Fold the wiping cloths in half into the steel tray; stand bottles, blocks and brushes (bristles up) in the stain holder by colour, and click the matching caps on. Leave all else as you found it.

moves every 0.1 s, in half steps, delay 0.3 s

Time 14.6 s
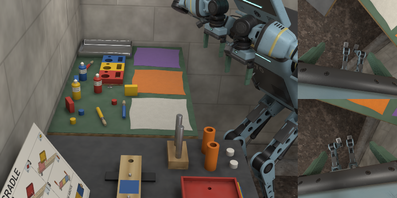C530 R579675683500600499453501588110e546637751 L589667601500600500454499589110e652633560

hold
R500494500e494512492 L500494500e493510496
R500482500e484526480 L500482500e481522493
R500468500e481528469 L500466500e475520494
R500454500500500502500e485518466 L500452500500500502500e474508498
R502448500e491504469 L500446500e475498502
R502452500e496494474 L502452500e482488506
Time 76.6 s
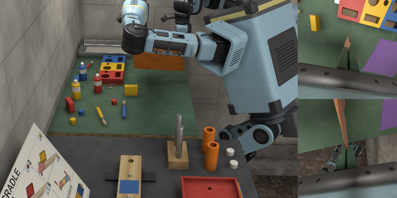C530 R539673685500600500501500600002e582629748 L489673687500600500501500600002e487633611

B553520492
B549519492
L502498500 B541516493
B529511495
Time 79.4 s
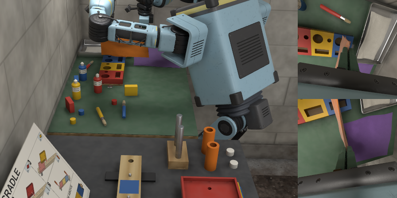C530 R496675727499599516504484599002e554628768 L445675730493598517505484599002e450635644

R476502558512500501500 L475500554513498507500
R476502556512500501500 L475502554513500505500
R476504556512500501500 L475504554513500505500
R475504556512498501500 L475502554513500505500
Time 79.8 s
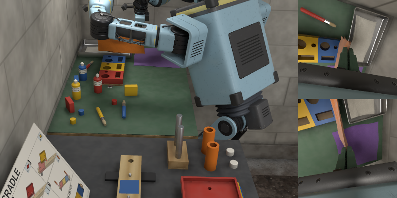C530 R490675739498597524503476597002e555627770 L440675742489596526505475597002e451635651

R474502558512498503500 L475500556513498505500
R476502556512500503500 L475502556513498507500
R476502558512500501500 L475502554513500507500
R476502556512498501500 L475502554513500505500
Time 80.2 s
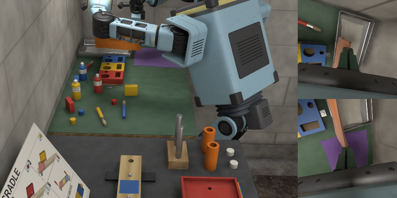C530 R485676752497594533503467594002e555627770 L435676754486593534505466594002e453637658

R475500556512498501500 L475502554513498505500
R475502556512500503500 L475502554513498507500
R476502556512500503500 L475500554513500507500
R476502556512498501500 L475502554513500505500
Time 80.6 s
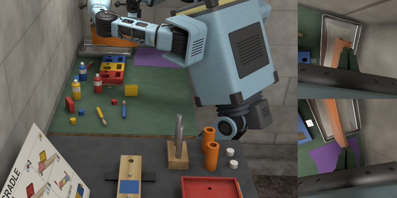C530 R480677765496591541502459591002e554627769 L429677766482589543506458590002e455639666

R477504554512498501500 L475502552513498505500
R478506548512500501500 L479502546513498507500
R482508541512500501500 L482504541513500507500
R487510530 L484510531509500504500
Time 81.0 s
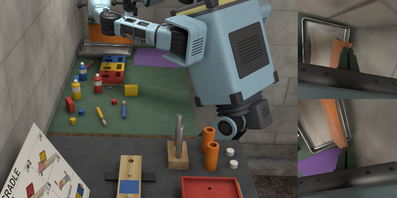C530 R475677777495587548502452588002e553628767 L424677778479584550507450586002e459640676

R491512520 L489514522
R495516513 L495514513
R497520505 L497516505
R500520502 L498520501
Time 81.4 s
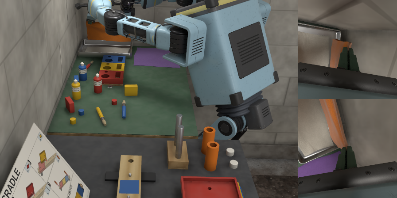C530 R471679785494584554503446584002e551631764 L421679786476579556509444582002e463642683

R500518500 L500520500
R500520500 L500520500
R500520500 L500520502
R500520500 L500520502
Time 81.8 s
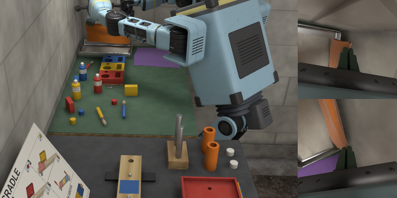C530 R470683787494584554503446584002e550633764 L420682787476579556509444582002e465644685

R502518500 L500518500
R502512500 L500512500
R500506500 L500508500
R500504500
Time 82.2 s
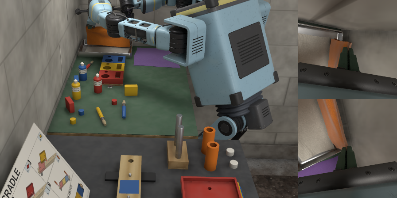C530 R470687787494584554502446584002e550635764 L420687787475579556509444582002e465646686

hold
R500500500
hold
hold
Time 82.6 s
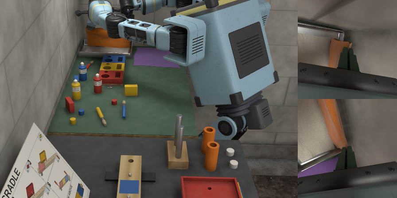C530 R470689787494584554503446584002e550636764 L420688787475579556509444582002e465647686

hold
hold
R502500499
hold
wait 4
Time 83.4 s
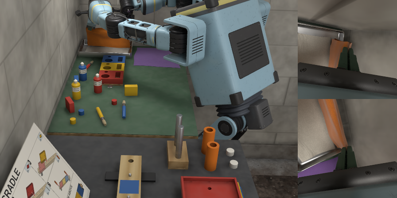C530 R471689787494584554503446584002e550636765 L420688787475579556509444582002e465647685

hold
hold
hold
hold
R501500496 L499502498
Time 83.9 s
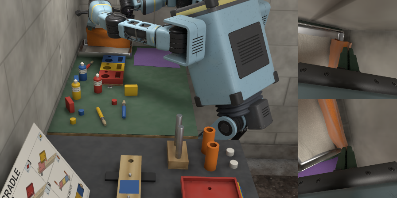C530 R471689787494584554503446584002e550636765 L420688787475579556509444582002e465647685

R500502492500500502500 L498502491498500500500
R499502485498500501500 L496504483497500497500
R499504479495500503500 L497506479497500497500
R498506475495500503500 L496508474495500497500
R500508475496498501500 L496510472493500496500
